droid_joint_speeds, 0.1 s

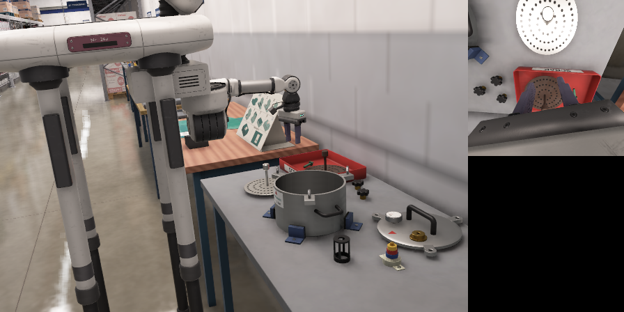R joints -87 96 93 93 84 87 -26, 659 353 186, 1 1 -100, -33 94 1, 44. Torso joints 686. Base. Camera -26 -1242 660, 25 92 -29, 95 -29 -9

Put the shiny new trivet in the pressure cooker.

[-0.64, 0.00, 0.03, 0.73, 0.05, -0.10, -0.08, 0.60, 0.000, 0.000, 0.000, 0.00]
